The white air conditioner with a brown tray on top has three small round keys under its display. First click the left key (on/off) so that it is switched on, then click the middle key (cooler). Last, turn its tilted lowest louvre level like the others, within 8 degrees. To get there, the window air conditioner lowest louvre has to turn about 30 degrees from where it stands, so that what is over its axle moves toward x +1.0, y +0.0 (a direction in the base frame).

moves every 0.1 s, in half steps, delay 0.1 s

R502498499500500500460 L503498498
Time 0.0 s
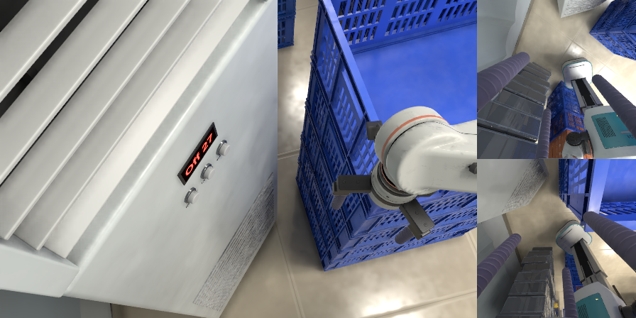C568 R543688299500600500553500585116e638610273 L479659196500600500552500585116e549608126

R496496493505496501460
R484496486515488505460
R475492478522482510500
R467490476526478512500
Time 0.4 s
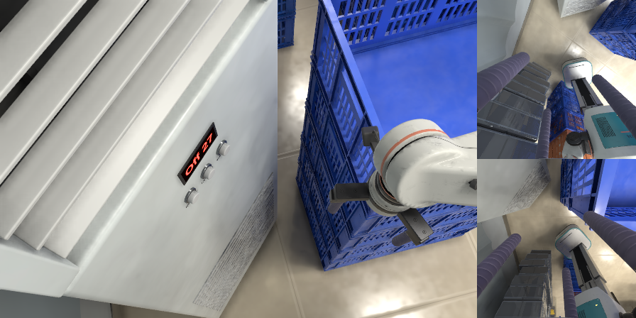C568 R540688297497600507548495588114e637609271 L480658196500600500552500585116e549608126

R461488475528476511460
R460490477530476510460
R459490483528476511460
R456490485528476511460
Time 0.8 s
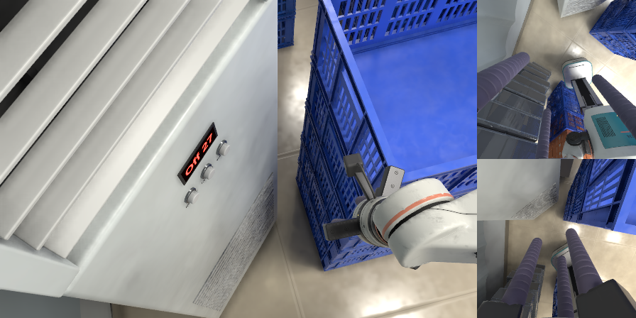C568 R531686292487595527532479592034e637606263 L480658196500600500552500585116e549608126

R457492487528476511474e485496479
R455490488529476513500
R455490492529476513500
R455488495528476511500
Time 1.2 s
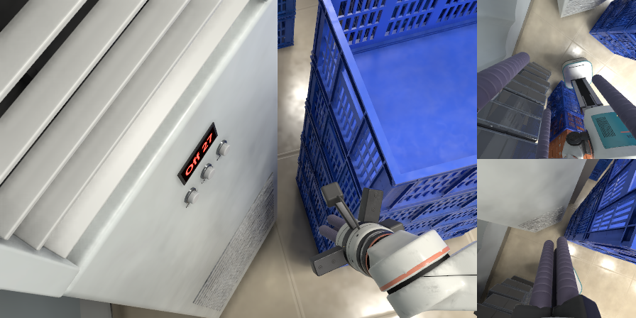C568 R521685289473586542518461590008e634604257 L480659196500600500552500585116e549608126

R451490497528476511500
R451490500529476513500
R453492503529476513500e477502477
R454492505528476511500
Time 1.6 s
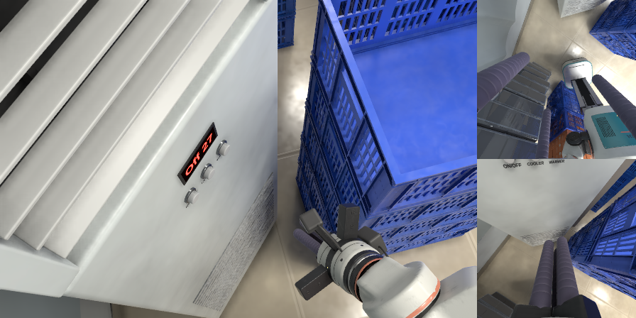C568 R510683289457573553506443582009e631603250 L479659196500600500552500585116e549608126

R453492507528476511500
R451490509529476513500
R454490509529476513500
R457490510526478512500
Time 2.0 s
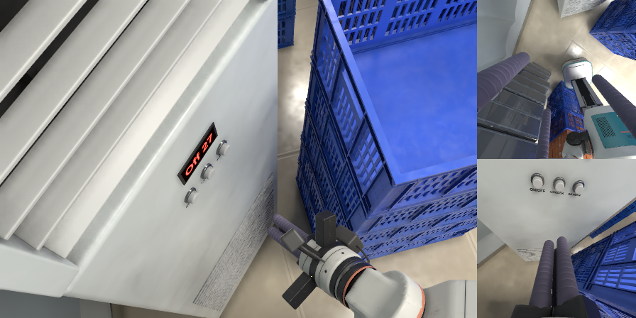C568 R498681291442557558497427568009e626603243 L480659196500600500552500585116e549608126

R460492511523480512500
R467494511521482508500
R471496510520484506500e479512522
R470496512521482508500e487516571
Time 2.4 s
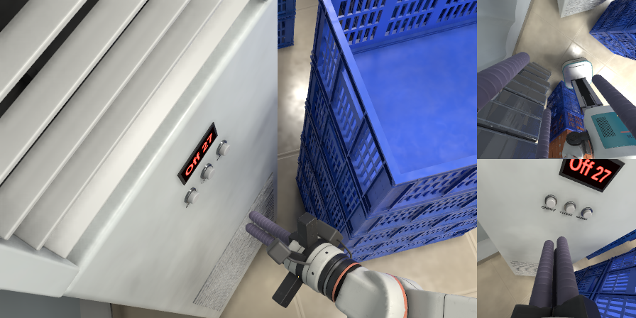C568 R489680292430543557493416554009e619605234 L479659195500600500552500585116e549608126

R464494515522480510500e489522593
R467492515522480510500e486526585
R474492511518484510500e487524564
R485492502511490507500e491520543
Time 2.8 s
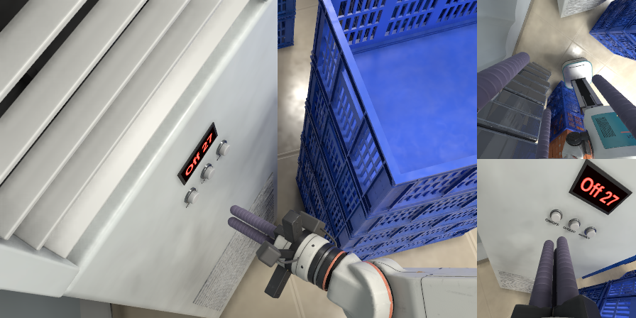C568 R482680296420530553492408539009e617609249 L479659196500600500552500585116e549608126

R495494499e493512523
R502496499503498501500e494506509
Re492504502
hold
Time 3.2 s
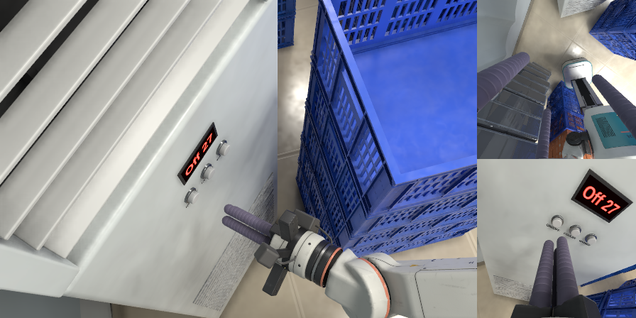C568 R480679295418526551492407535009e616611255 L480658196500600500552500585116e549608126

R503498501
hold
hold
R506496499
hold
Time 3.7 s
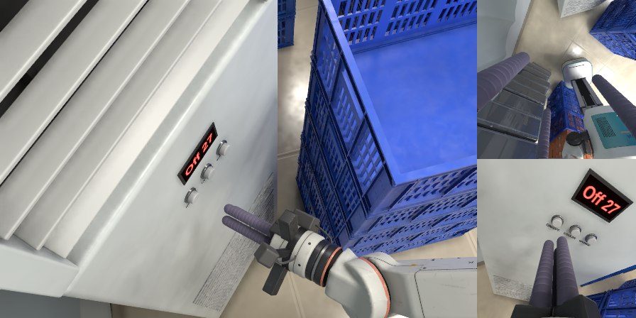C568 R480679296418526551492407535009e616611254 L479659196500600500552500585116e549608126

hold
hold
R503498501
hold
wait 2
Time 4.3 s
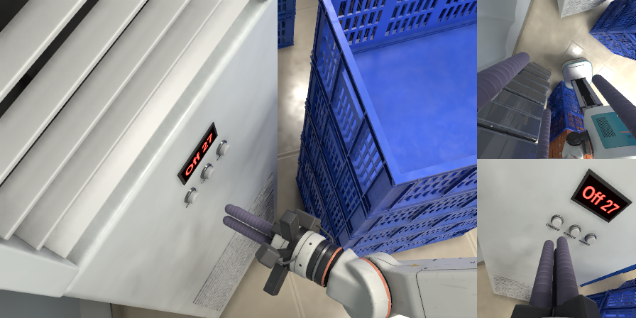C568 R480679296418526551492407535009e617610254 L480659196500600500552500585116e549608126

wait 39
R479504515
R458512530
R454514533
R462506526
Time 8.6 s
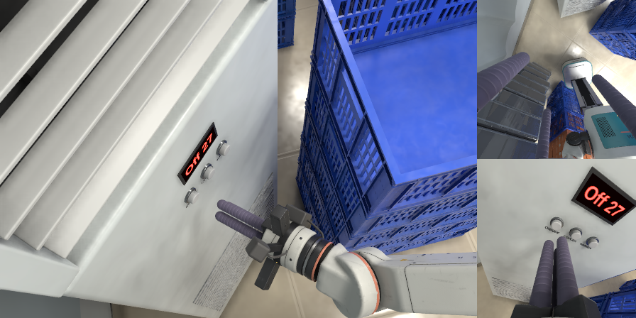C568 R477680298418526551492407535009e612613256 L480658196500600500552500585116e549608126

R472500519
R482496513
R509496495
R529496482
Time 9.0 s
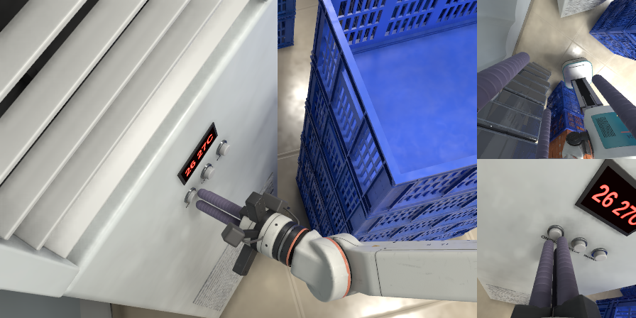C568 R468682303418526551492407535009e607618258 L479659196500600500553500585116e549608126

R525496487
R511498495
hold
hold
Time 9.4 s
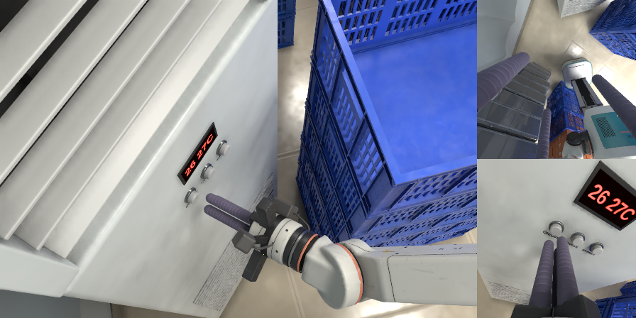C568 R472681301418526551493407535009e610616257 L480658196500600500552500585116e549608126

hold
hold
hold
hold
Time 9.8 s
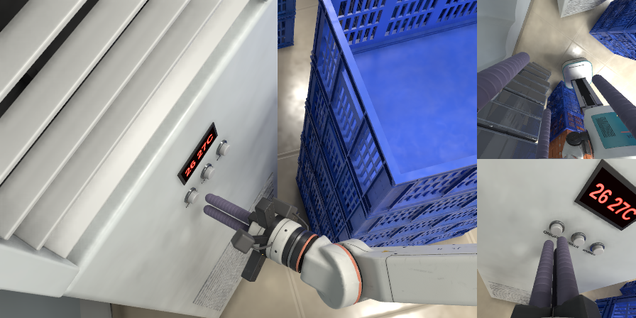C568 R472682301418526551492407535009e610616257 L479659196500600500552500585116e549608126

hold
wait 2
R520498514
R534498529
R535496542e521502531
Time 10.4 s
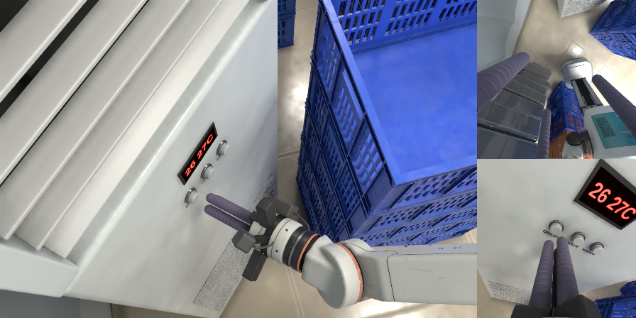C568 R473682302418526551492407535009e611615258 L479659196500600500552500585116e549608126

R527498544e513506529
R509498539e501512525
R493498530e488516514
R480498521
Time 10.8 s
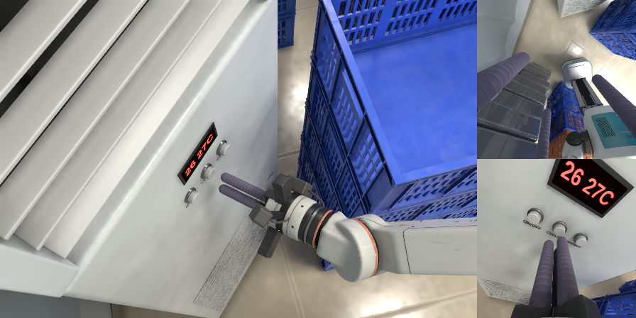C568 R478682310418526551492407535009e615616265 L480658196500600500552500585116e549608126

R482498513
R507498496
R529498482
R526498484
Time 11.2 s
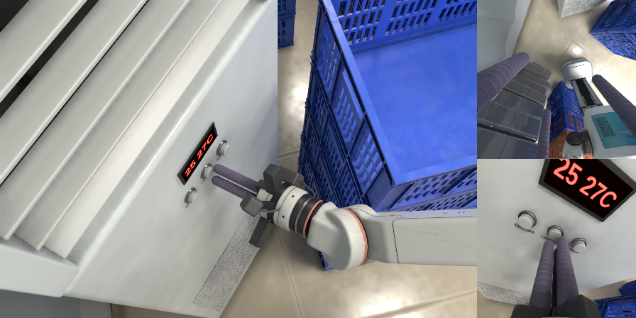C568 R476682314418526551492407535009e614617266 L479659196500600500553500585116e549608126

hold
hold
hold
hold
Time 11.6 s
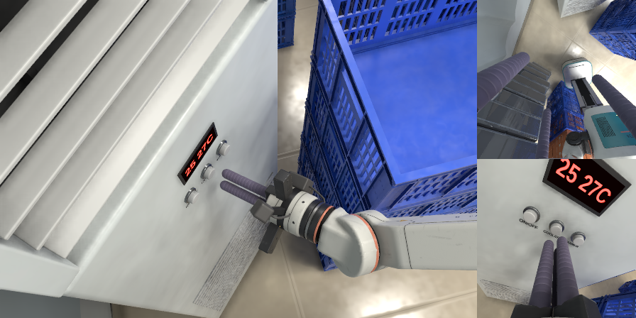C568 R479682312418526551492407535009e616616266 L480658196500600500552500585116e549608126

hold
hold
hold
hold
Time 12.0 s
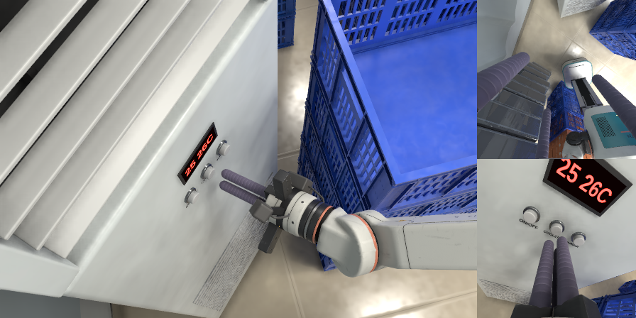C568 R478682312418526551492407535009e616616266 L480659196500600500552500585116e549608126

hold
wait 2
R509466495492502510540
R513432490485502518540
R518408487481504523540
